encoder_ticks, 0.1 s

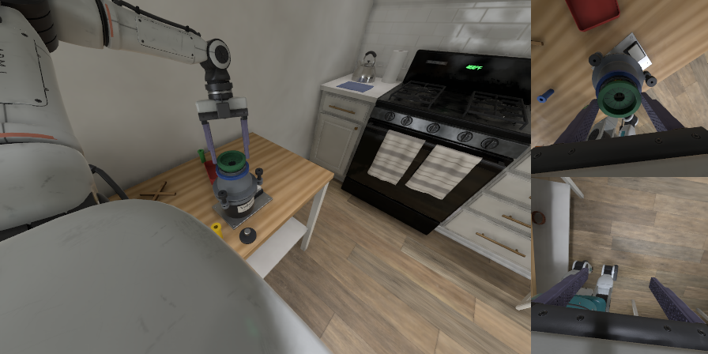R joints 139 52 -103 122 -51 97 -111, 312 -203 355, 0 0 -100, 0 -100 0, 128. L joints -15 125 -2 93 136 -79 58, 374 453 245, -11 -20 -97, 86 -50 0, 89. Torso joints 369. Base. Head 45 42. Camera 129 59 565, 53 52 -67, 71 -71 0
3626,2639,876,3432,1463,3151,781,128,1882,3466,2027,3109,3596,1154,2713,89,369,0,0,2048,2558,2525

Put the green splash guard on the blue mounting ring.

3625,2640,875,3434,1462,3150,781,128,1876,3466,2022,3112,3595,1165,2711,79,370,0,0,2048,2558,2525
